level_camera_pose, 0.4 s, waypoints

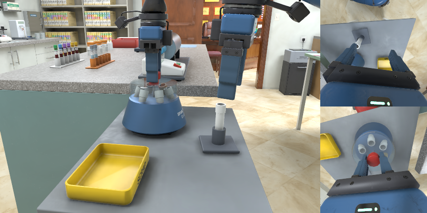R -17 129 647, 0 100 0, 16 0 99, 35. L 131 109 458, -5 100 4, -38 1 -92, 94. Base. Camera 271, 0 31 95, 100 0 0
R496532412500600500516500599035 L533527365495600504462501408094 B500500500

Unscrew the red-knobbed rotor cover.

R496532412500600500516500599050
